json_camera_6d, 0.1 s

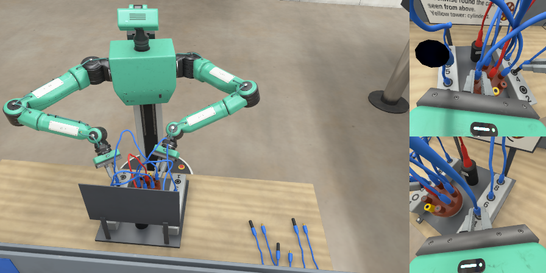R -388 185 1417, 38 92 5, -81 36 -47, 15. L -205 166 1414, -34 92 -20, -92 -28 26, 15. Base. Camera 1219, 4 -75 -66
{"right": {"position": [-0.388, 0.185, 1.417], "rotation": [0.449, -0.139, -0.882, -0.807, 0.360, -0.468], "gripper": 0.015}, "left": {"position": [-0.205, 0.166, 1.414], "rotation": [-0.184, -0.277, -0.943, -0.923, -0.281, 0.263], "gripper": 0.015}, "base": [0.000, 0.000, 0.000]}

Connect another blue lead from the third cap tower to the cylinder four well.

{"right": {"position": [-0.388, 0.191, 1.420], "rotation": [0.448, -0.139, -0.883, -0.807, 0.361, -0.467], "gripper": 0.000}, "left": {"position": [-0.206, 0.170, 1.417], "rotation": [-0.184, -0.277, -0.943, -0.923, -0.280, 0.262], "gripper": 0.000}, "base": [0.000, 0.000, 0.000]}
